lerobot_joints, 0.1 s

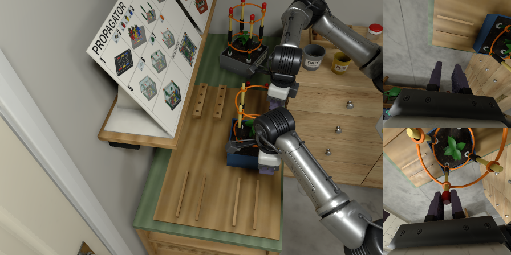R joints 122 34 -98 103 118 -94 99, 464 -127 346, 0 0 -100, -50 -86 0, 18. L joints 107 23 -84 85 106 -104 51, 537 76 326, -2 0 -100, -26 -97 1, 24. Torso joints 251. Base. Camera 726 545 1093, 1 -63 -77, -100 7 -7
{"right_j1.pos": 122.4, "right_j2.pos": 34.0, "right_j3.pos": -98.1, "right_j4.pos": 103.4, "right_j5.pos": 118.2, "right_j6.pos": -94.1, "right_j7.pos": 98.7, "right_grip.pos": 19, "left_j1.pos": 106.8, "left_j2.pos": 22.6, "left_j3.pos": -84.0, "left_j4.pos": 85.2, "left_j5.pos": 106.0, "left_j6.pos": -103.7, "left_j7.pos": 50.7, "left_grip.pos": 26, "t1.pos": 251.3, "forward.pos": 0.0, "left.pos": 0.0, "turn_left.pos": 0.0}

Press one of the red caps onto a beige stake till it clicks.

{"right_j1.pos": 121.4, "right_j2.pos": 34.3, "right_j3.pos": -98.5, "right_j4.pos": 104.5, "right_j5.pos": 117.1, "right_j6.pos": -93.0, "right_j7.pos": 99.2, "right_grip.pos": 0, "left_j1.pos": 106.8, "left_j2.pos": 22.6, "left_j3.pos": -84.0, "left_j4.pos": 85.2, "left_j5.pos": 106.0, "left_j6.pos": -103.7, "left_j7.pos": 50.7, "left_grip.pos": 26, "t1.pos": 251.3, "forward.pos": 0.0, "left.pos": -0.1, "turn_left.pos": 0.0}
